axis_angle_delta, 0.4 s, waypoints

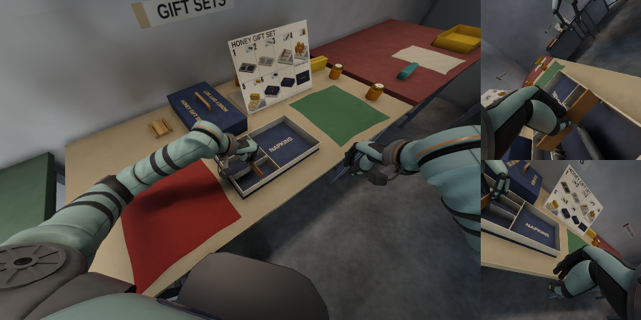R 447 -201 141, 0 0 -100, 97 26 0, 13, tips 12 26 104, 18 52 106, 3 52 105. L 465 69 75, 11 -11 -99, -68 72 -15, 0, tips 13 -32 104, 17 -42 105, 5 -41 105. Base. Camera 164 18 509, 56 16 -82, 22 -97 -4

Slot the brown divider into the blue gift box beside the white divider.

right position: 0.0 0.0 0.0; thumb: 0.0 -0.1 0.0; index: 0.0 0.0 0.0; middle: 0.0 0.0 0.0
left position: -0.1 -0.1 -0.2; rotation: 0.29 0.71 0.64 0.7; thumb: 0.2 -2.5 -1.2; index: -0.1 1.7 -0.9; middle: -0.1 1.1 -0.7
base: 0.0 0.0 0.0
